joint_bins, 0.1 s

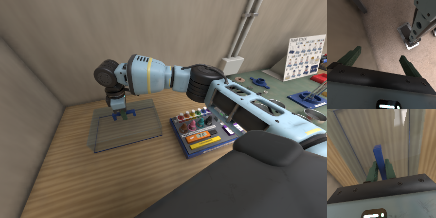R joints 116 12 -85 72 85 -93 -18, 582 -40 885, 0 0 -100, -98 21 0, 21. L joints -16 8 -5 66 -56 0 -156, 1 290 350, 33 -2 -94, -63 -75 -21, 110. Torso joints 366. Base. Camera 200 -39 1269, 62 -33 -71, -48 -88 0

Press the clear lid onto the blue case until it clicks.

128 128 128 128 128 128 128 19 128 128 128 128 128 128 128 255 128 128 128 128
